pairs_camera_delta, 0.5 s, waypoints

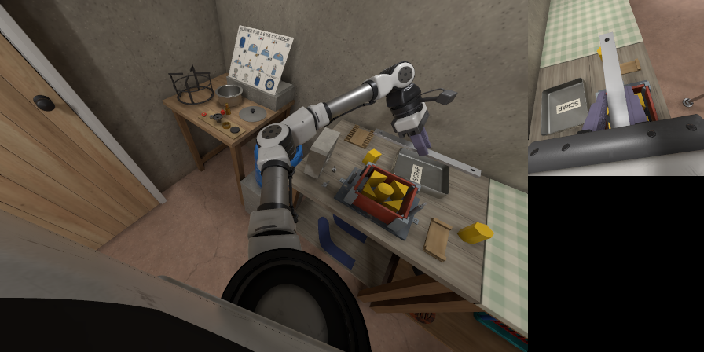R 474 -83 521, 56 79 23, -65 60 -46, 28. Base. Camera 1432, 0 -62 -79

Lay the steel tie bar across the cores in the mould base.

position x=+1 y=+87 z=+112 rotation rx=-0.1 ry=-0.2 rz=+0.1 grip=-28 | base forward=+0 left=+0 turn_left=+0.0
